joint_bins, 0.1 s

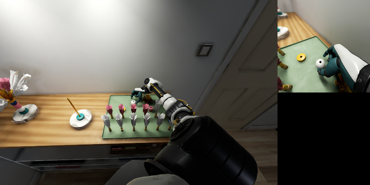R joints 19 40 56 80 -55 -19, 490 -466 849, 7 53 -85, 99 -13 0, 30, tips 15 15 124, 15 78 125, 6 43 73, -10 40 65, -21 39 59. Torso joints 447. Base. Head -46 46. Camera 47 -64 1551, 49 -50 -72, -72 -70 0

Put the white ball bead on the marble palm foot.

129 126 123 128 129 124 91 128 128 128 128 128 128 128 128 128 128 128 128 128 128 128 128 128 128 128 128 128
